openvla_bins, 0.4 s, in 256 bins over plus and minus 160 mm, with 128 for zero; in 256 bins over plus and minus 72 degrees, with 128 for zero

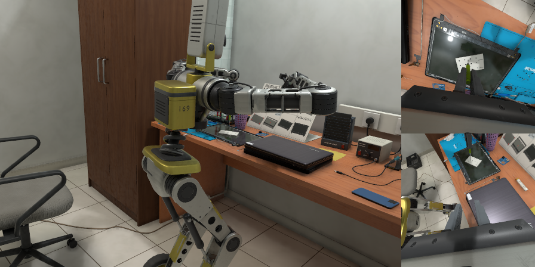R 311 -108 1516, -38 48 79, 87 -11 48, 30. L 164 -116 1879, -6 95 30, -76 -24 60, 10. Base. Camera 1320, 4 -96 -29

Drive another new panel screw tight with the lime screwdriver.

128 128 128 128 128 128 69 124 122 145 133 47 102 0 128 128 128
